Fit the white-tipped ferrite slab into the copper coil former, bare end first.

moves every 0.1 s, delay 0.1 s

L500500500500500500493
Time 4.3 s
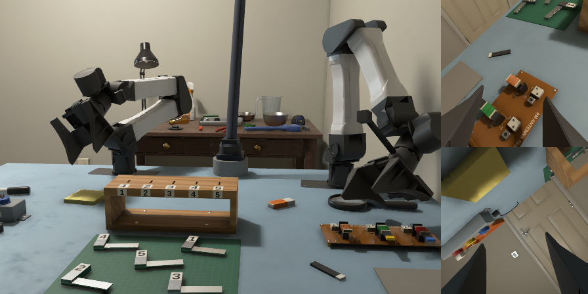C512 R419551490487533406589463475075 L565556437439547436455546577075

L496500495503503496500
L490500487508509490492
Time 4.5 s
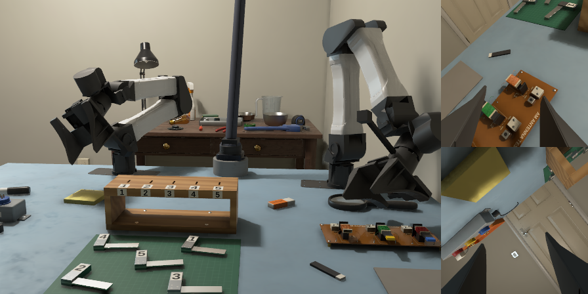C512 R419551490487533406589463475075 L565557437439548437455546577068

L484500479512516482500
L481502476516522475492
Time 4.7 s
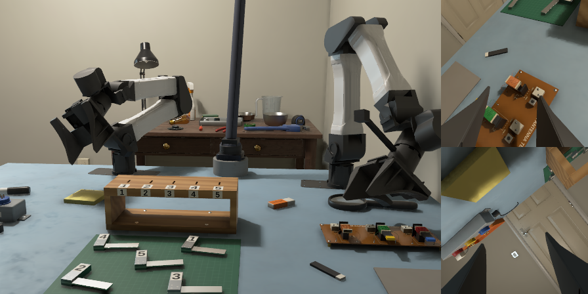C512 R419551490487533406589463475075 L563557434439556444464544582060

L481505478515525469500
L482507480514528466493
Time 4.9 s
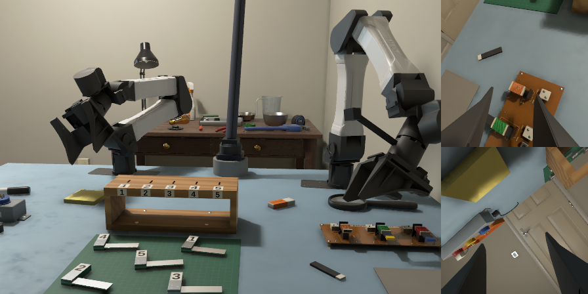C512 R419551490487533406589463475075 L559557428444571458483540590052

L483508482510528464500
L484508482507528463492
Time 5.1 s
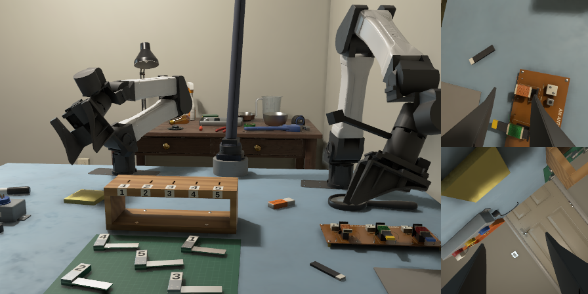C512 R419551490487533406589463475075 L556558424456586473508534594045

L485508482502528462500
L485508479498528462493
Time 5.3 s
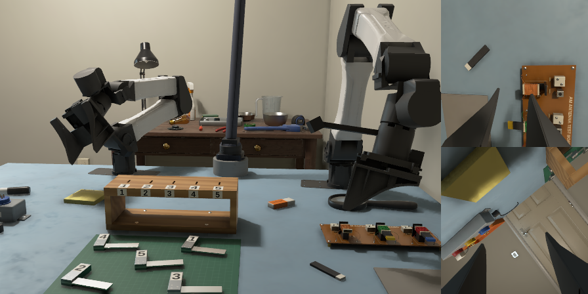C512 R419551490487533406589463475075 L553560420474595481532527591037

L485509479493527464500
L485512477489526466500
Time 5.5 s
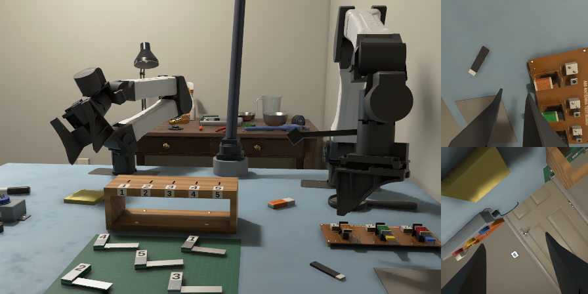C512 R419551490487533406589463475075 L550561415495598480553520582030

L486514479488524470500
L487515480489519477500
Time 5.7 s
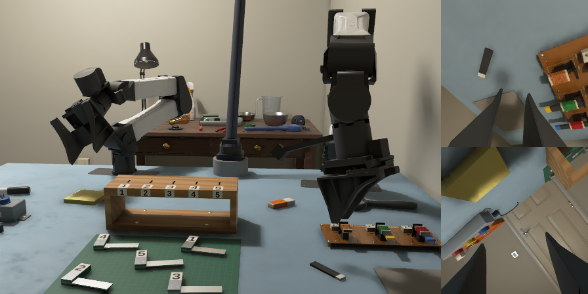C512 R419551490487533406589463475075 L547563410512595471570513571030

L487514482491513486500
L488514483495507493500
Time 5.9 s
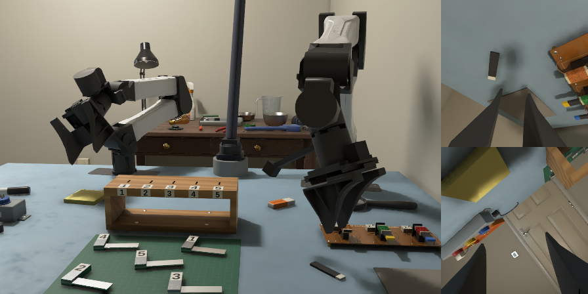C512 R419551490487533406589463475075 L545566407521590463578507562030

L491513489
L496509494500501498500
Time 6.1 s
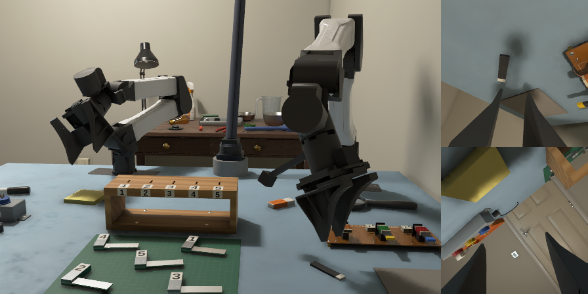C512 R419551490487533406589463475075 L543568404522588459581507559030

hold
hold
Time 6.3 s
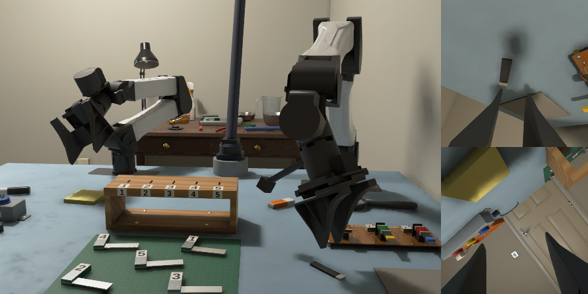C512 R419551490487533406589463475075 L542570403523588459581506558030

L499502497
L502507490501500501500
L503513483501500502500
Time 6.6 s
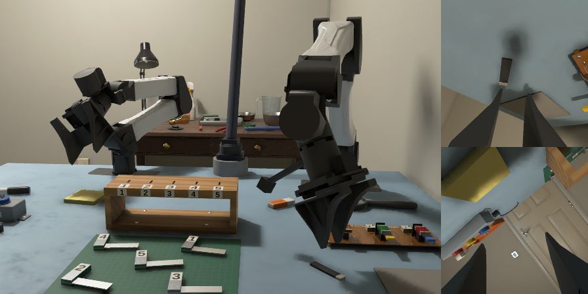C512 R419551490487533406589463475075 L543570403523588459581506559030

L504519481502499503500
L505522484502498503495
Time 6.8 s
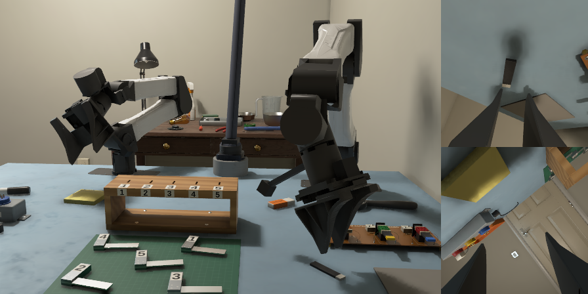C512 R419551490487533406589463475075 L543572400522589460581506559030

L504520489
L502515494501500501494
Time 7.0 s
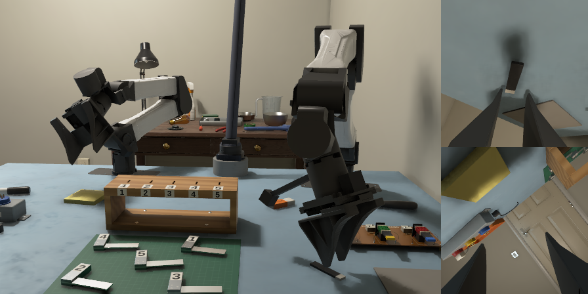C512 R419551490487533406589463475075 L544576397521590461580507560028

L500508497500500501494
L500507498500500500494
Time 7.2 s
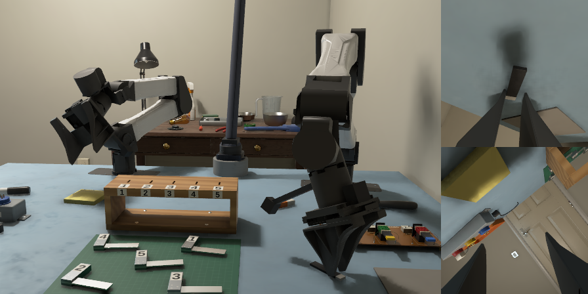C512 R419551490487533406589463475075 L544578396520590462580507560022

L502508501502500499494
L503508502502499499494
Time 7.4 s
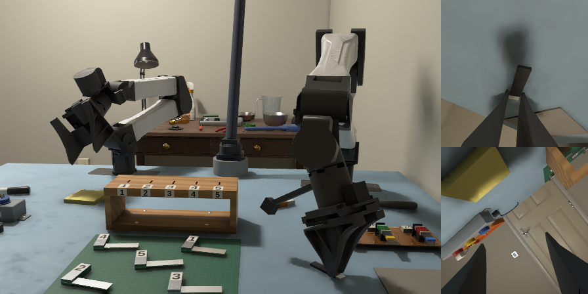C512 R419551490487533406589463475075 L543578395520590460580509560016

L502507502502500500495
hold
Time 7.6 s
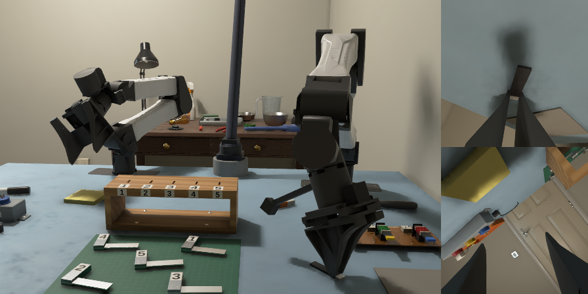C512 R419551490487533406589463475075 L543578395520590461580509560012

L502508502
L502507502502499499496
L502499502
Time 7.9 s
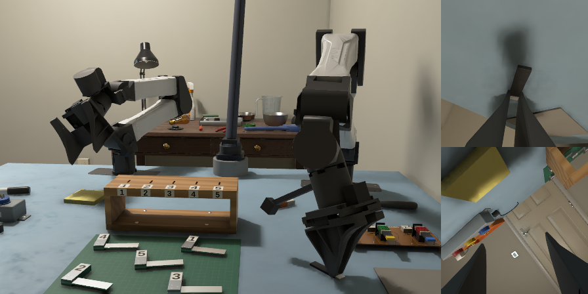C512 R419551490487533406589463475075 L544578395519590461580509560012

L503491502
L502483501
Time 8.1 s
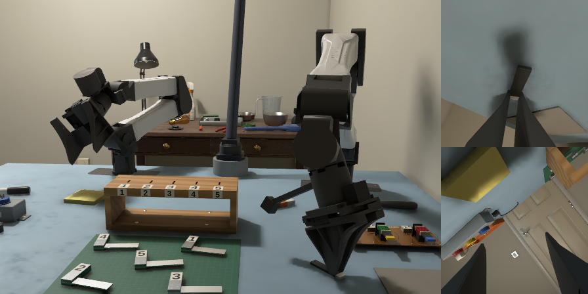C512 R419551490487533406589463475075 L544577396520590462580508560012

L502479500
L502483499
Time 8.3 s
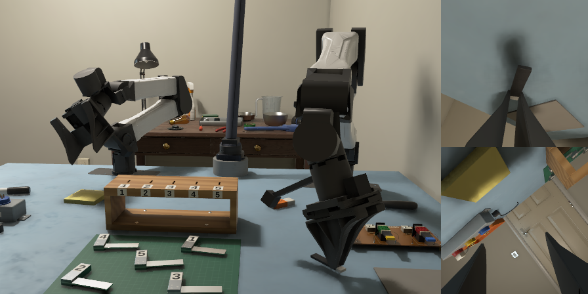C512 R419551490487533406589463475075 L544574396520591463580507560012

L500489499499500500500
hold
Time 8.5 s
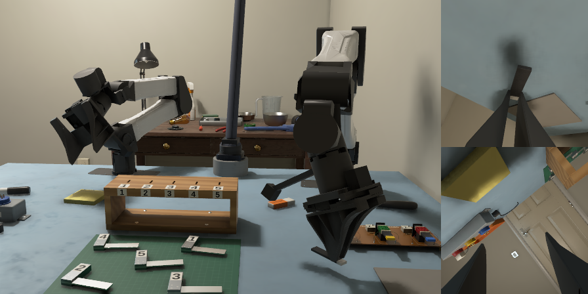C512 R419551490487533406589463475075 L544572396520591463580507560012

hold
L507495502498510500500
L512495505497521499500
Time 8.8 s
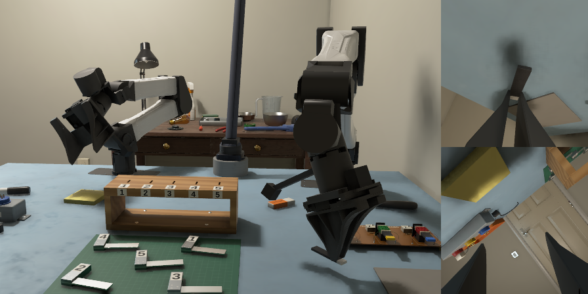C512 R419551490487533406589463475075 L544572396520591463580506560012

L515496511496533498500
L515498513496539498500
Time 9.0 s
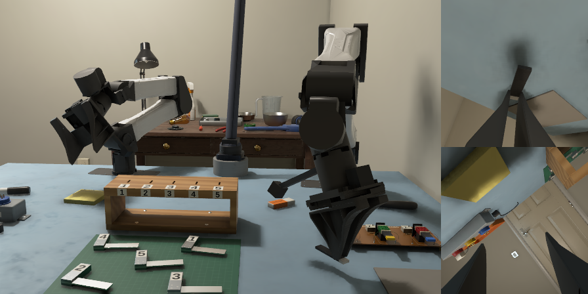C512 R419551490487533406589463475075 L546571397516590460586507550012

L513499514496538498500
L510499514496532498500
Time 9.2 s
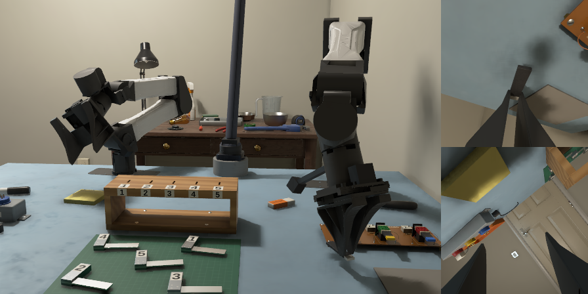C512 R419551490487533406589463475075 L549571400507589455596506527012

L507499515497522499500
L505498514498512500500
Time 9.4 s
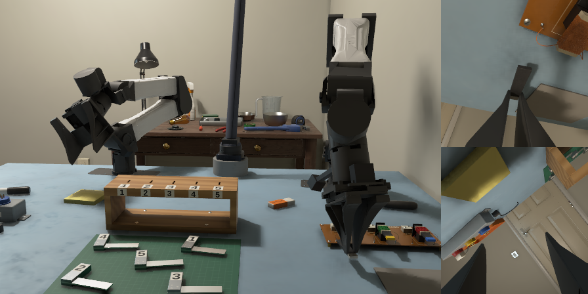C512 R419551490487533406589463475075 L551571402497588453600505504012

L503498509
hold
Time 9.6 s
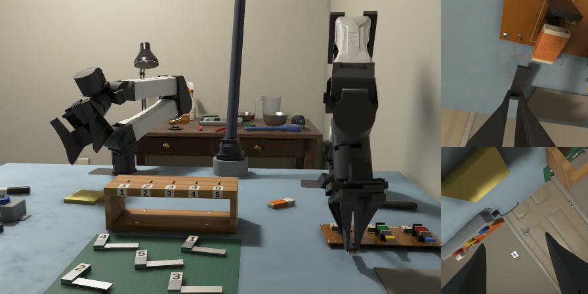C512 R419551490487533406589463475075 L552572405493588453600505495012

hold
hold
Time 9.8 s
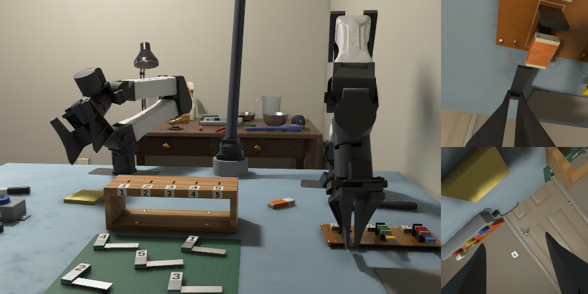C512 R419551490487533406589463475075 L552572406493588452600505494012

L504497502500500501500
L506496505501500502500
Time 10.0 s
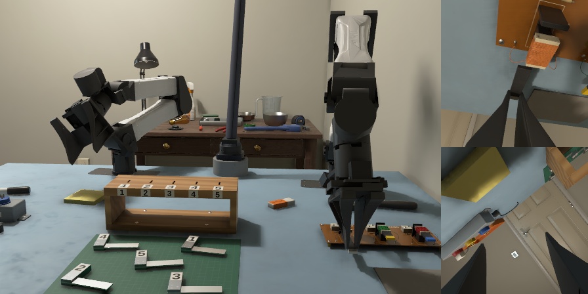C512 R419551490487533406589463475075 L552572406493588453600505494012

L506495505
L504495504500500502500
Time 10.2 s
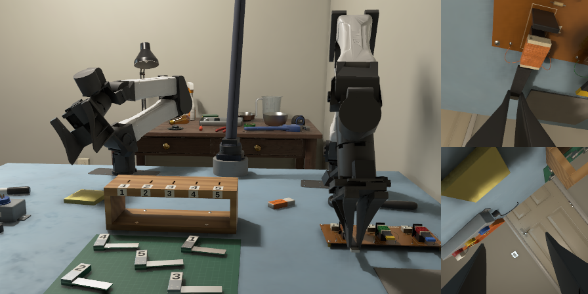C512 R419551490487533406589463475075 L554571407492588454600506494012

hold
hold
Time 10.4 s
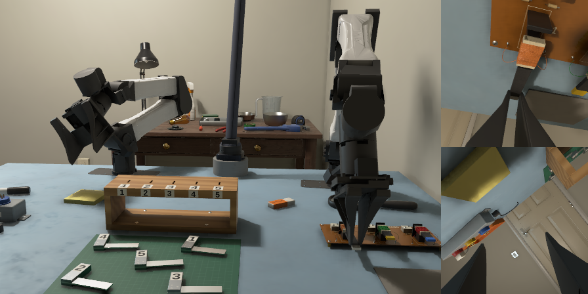C512 R419551490487533406589463475075 L554571408491588454600507494012

hold
L499498502499500500500
L497498503
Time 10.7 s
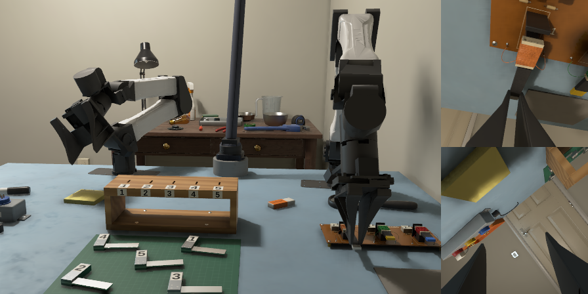C512 R419551490487533406589463475075 L554571408491588454600508494012

L498498505499499500500
L498498506
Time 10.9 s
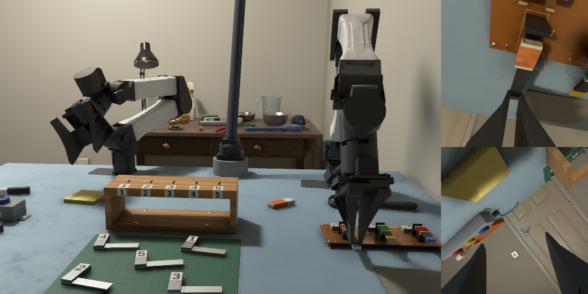C512 R419551490487533406589463475075 L554571409491588453600507494012

L498501509501500500500
L498504513504501500500
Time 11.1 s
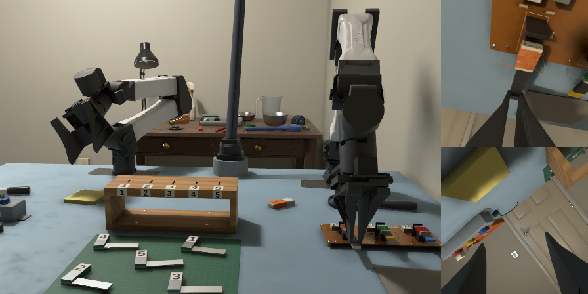C512 R419551490487533406589463475075 L554570409491587452600507495012

L499504512
hold
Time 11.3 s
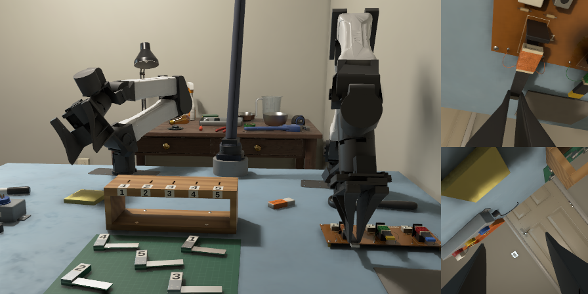C512 R419551490487533406589463475075 L553570410491588453600507495012

hold
hold
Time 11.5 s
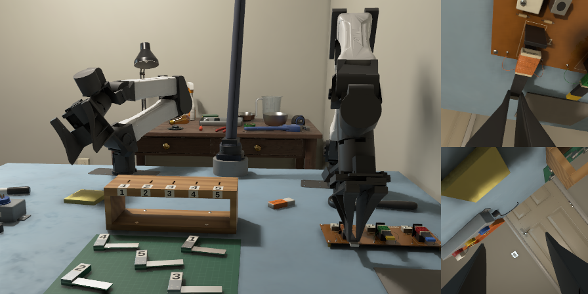C512 R419551490487533406589463475075 L554571411491588453600507495012

L499501509501500501500
L499499512500500501500
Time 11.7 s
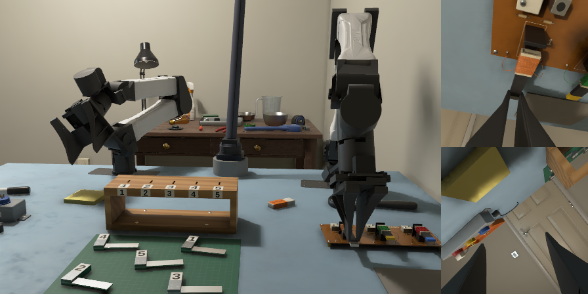C512 R419551490487533406589463475075 L554571411491588453600507495012

L500499516
L501499516500500500500
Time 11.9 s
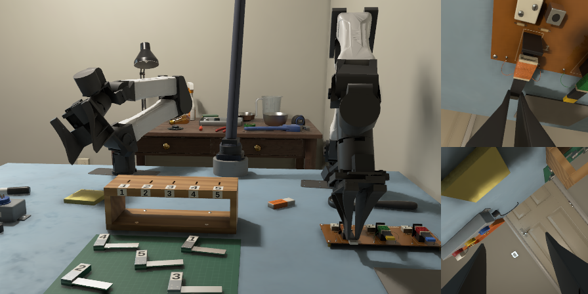C512 R419551490487533406589463475075 L554570413491588453600508495012

L501500516
L501500515
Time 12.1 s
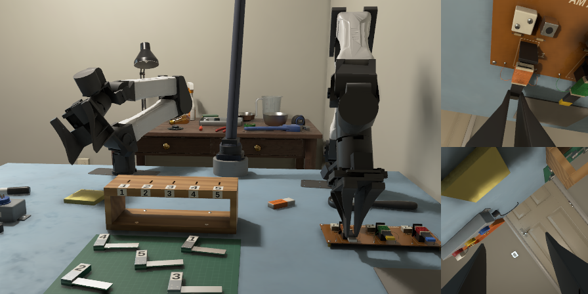C512 R419551490487533406589463475075 L554570415491587452600508495012

L500500510
L500500506
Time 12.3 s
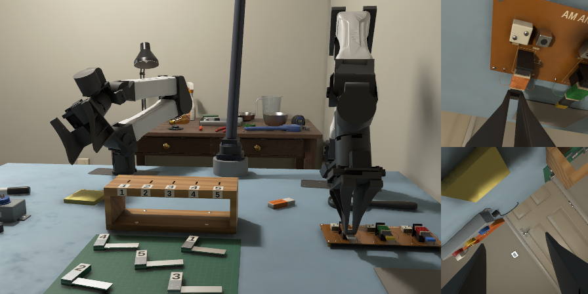C512 R419551490487533406589463475075 L554570417491587452600508495012

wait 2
L501500504501500500500
L501499503500500500516
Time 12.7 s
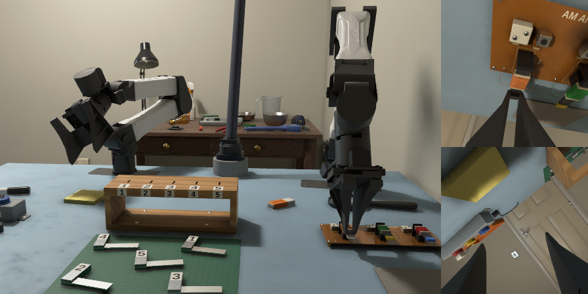C512 R419551490487533406589463475075 L554570417491587452600508495012

L500499503
hold
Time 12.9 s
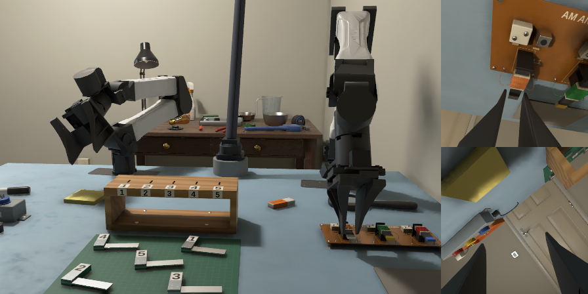C512 R419551490487533406589463475075 L555570417491587451600508495028

hold
L500498502
L501489502
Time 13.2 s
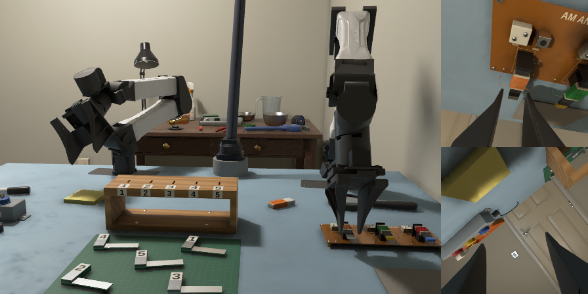C512 R419551490487533406589463475075 L554570417491587452600508495028

L500478504500500500540
L501465508500500500540
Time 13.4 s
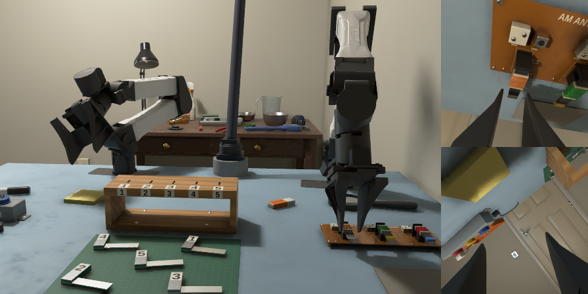C512 R419551490487533406589463475075 L555568418491587452600508495028

L504457514499500500540
L503460518499500500521
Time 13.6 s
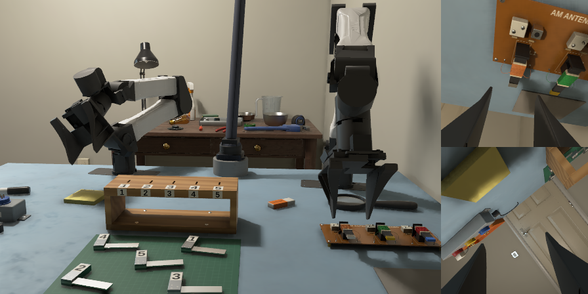C512 R419551490487533406589463475075 L555562420491588453600508495066

L504468519
L502482513500500500500
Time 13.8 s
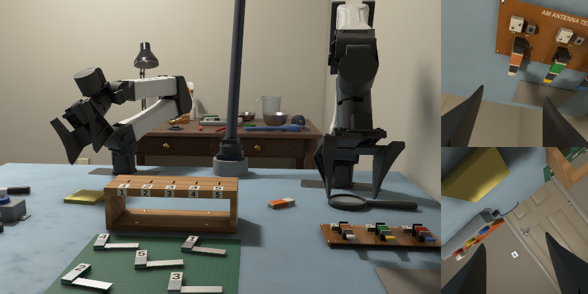C512 R419551490487533406589463475075 L556555423491587452600508495075

L501491506
L500496501
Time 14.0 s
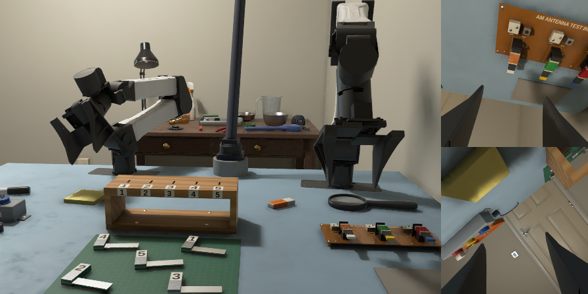C512 R419551490487533406589463475075 L556552426491588453600508495075

hold
hold
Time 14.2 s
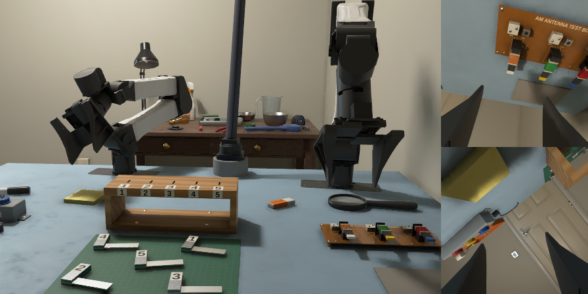C512 R419551490487533406589463475075 L556552426491588453600508495075

hold
hold
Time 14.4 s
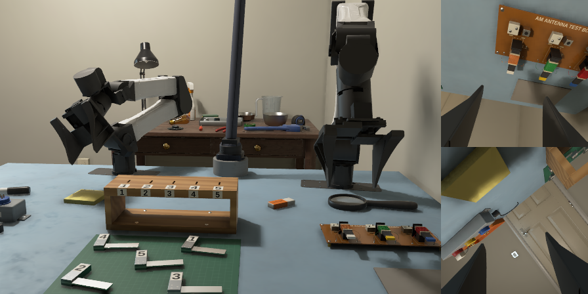C512 R419551490487533406589463475075 L556552426491588453600508495075

hold
hold
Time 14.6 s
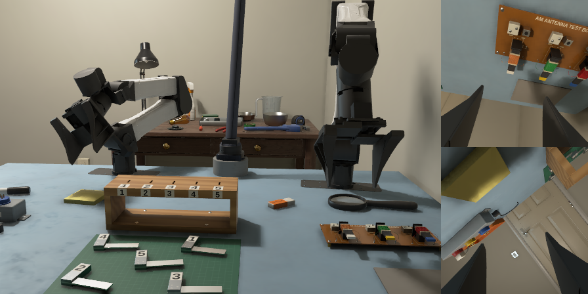C512 R419551490487533406589463475075 L556552426491588453600508495075

hold
hold
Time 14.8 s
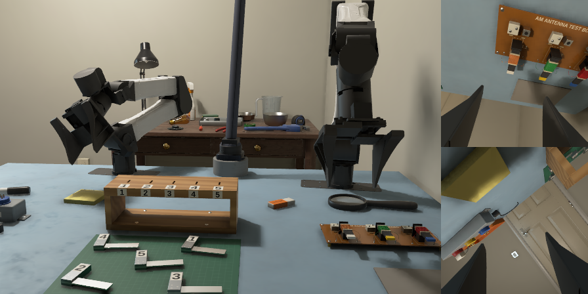C512 R419551490487533406589463475075 L556552426491588453600508495075

done
